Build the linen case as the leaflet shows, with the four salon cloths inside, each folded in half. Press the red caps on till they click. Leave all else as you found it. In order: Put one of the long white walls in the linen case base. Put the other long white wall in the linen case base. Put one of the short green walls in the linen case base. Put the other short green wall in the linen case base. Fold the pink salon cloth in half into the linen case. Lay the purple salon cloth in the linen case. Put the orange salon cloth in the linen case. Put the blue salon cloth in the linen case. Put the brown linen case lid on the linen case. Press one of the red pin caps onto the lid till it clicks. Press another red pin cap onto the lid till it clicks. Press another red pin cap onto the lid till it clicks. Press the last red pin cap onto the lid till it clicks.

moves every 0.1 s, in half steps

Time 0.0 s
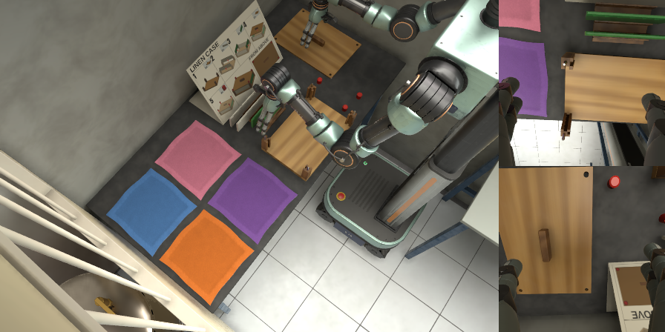C568 R558843538500600500439500421126t500425646i512574647m488574647e627786498 L514831435500600500561500579126t500575645i512426647m488426647e572798387

R503498499 L503498499t500499500i500501500m500501500
L501498503500504500500t500491500i500509500m500509500
L499500511500510500500t500488500i500512500m500512500
L493500521500520500500t500489500i500511500m500511500
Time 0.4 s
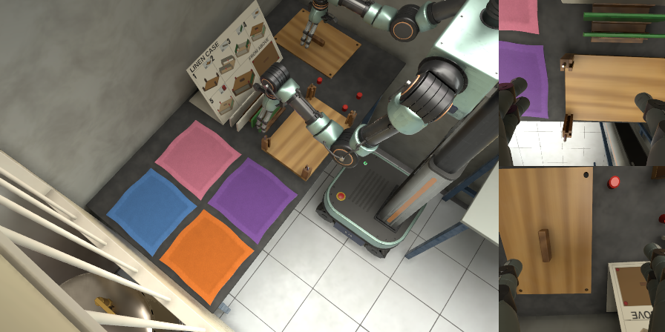C568 R558843538500600500439500421126t500425646i512574647m488574647e627785498 L514831436500600500565500576112t500565646i512436647m488436647e572798388

L490502528500528500500t500492500i500511500m500511500
L488502532500532500500t500493500i500511500m500511500
L489502535500534500500t500494500i500511500m500511500
L489502535501534503500t500494500i500511500m500511500
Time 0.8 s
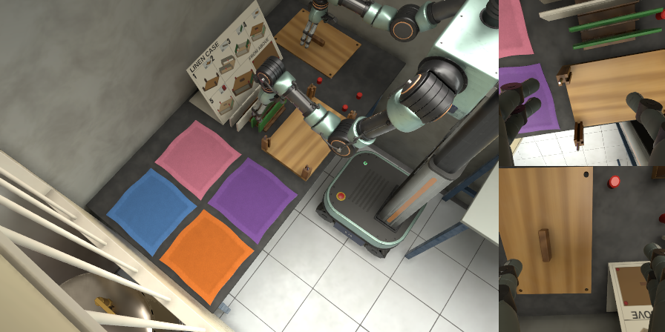C568 R558843538500600500439500421126t500425646i512574647m488574647e627785498 L511832443501600500580499559091t500557646i512448647m488448647e571797396

L487502534501534503500t500494500i500511500m500511500
L488504532500534500500t500493500i500511500m500511500
L488502532500534500500t500492500i500511500m500511500
L487502534500534500500t500491500i500512500m500512500
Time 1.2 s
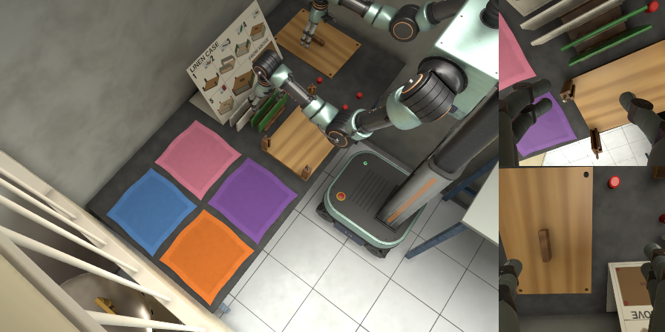C568 R558843538500600500439500421126t500425646i512574647m488574647e627786497 L507833450500600500592500538071t500549646i512461647m488461647e569795403

L487504534502534501500t500491500i500512500m500512500
L488502532502532501500t500491500i500512500m500512500
L490502533502534501500t500491500i500511500m500511500
L490502533499534502500t500489500i500506500m500506500
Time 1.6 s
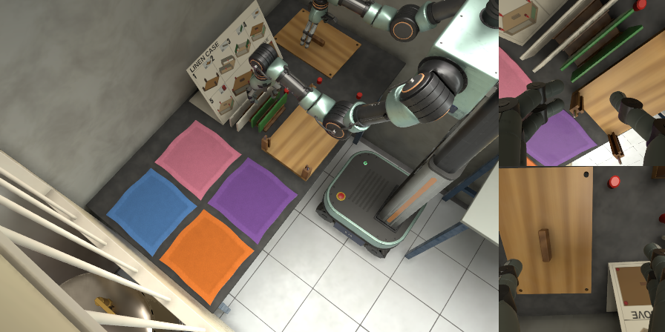C568 R558843538500600500439500421126t500425646i512574647m488574647e627786497 L505834456500600500598499518049t500539646i512473647m488473647e567793409

L487504534499534502500t500488500i500504500m500504500
L487504534500534500500t500488500
L487502534500532500500t500493498i500506498m500506498
L488502532502532501500t500496500i500501500m500501500
